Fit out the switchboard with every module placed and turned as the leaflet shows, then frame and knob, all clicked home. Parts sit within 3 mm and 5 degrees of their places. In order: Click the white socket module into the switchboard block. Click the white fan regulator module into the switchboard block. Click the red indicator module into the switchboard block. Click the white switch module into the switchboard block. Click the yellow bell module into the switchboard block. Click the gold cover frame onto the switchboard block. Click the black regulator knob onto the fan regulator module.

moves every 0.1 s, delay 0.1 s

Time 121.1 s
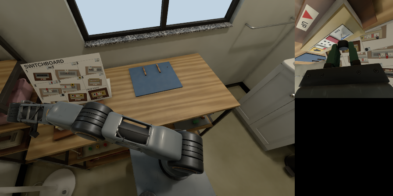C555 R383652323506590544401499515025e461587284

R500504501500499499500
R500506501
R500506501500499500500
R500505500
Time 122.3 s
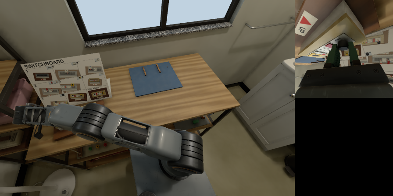C555 R383658324506590544401500513025e460590284

R500509500
R500511500
R500513500
R500515500
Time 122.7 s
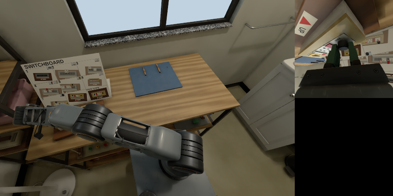C555 R383658324505590544401499513025e459590285

R500518501
R500520501
R500522501
R500523501
hold
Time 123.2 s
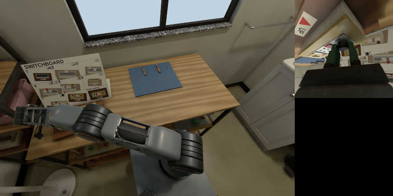C555 R382658324505589544401499514025e459591285

hold
hold
R500514501
R500508501
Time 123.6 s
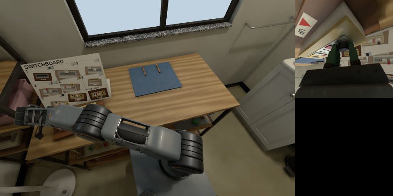C555 R382659324505589544401499514025e459591285

R500503500
R500500500499500499512
hold
hold
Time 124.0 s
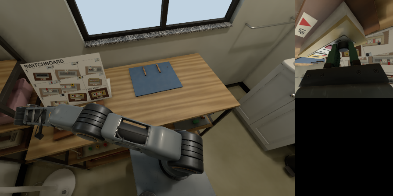C555 R383659324506590544401500514025e460590284

hold
hold
R500500500500500500500
R500499500
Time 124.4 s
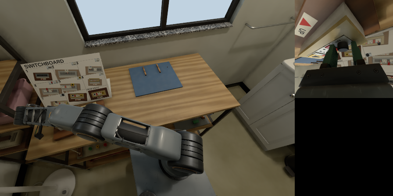C555 R383659324506590543401500514037e460590284

R500495500
R501489500500500500540
R504481499500500500540
R508473497500500500540
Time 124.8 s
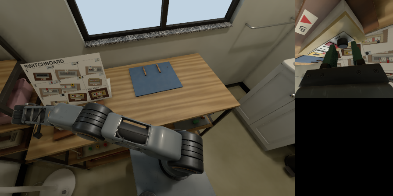C555 R384654323506590544401500514042e461587284

R515464494500500500540
R520458491500500500540
R521459491500500500534
R519466492
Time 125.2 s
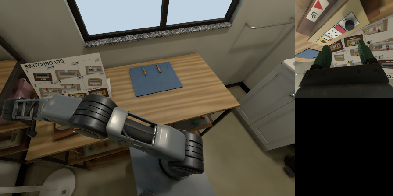C555 R390638320505590544401499513078e469571282

R514478495
R509486497
hold
hold
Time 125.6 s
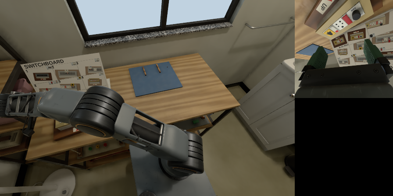C555 R395631319506590544401500513094e473565281

R500500500
hold
hold
hold
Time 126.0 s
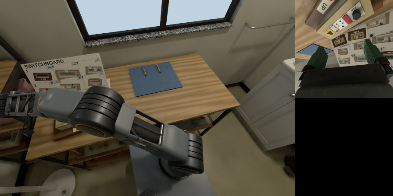C555 R395631319506590544401500513094e473565281

hold
hold
hold
hold
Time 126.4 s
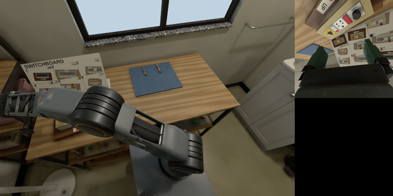C555 R395631319506590544401500513094e473565281

done
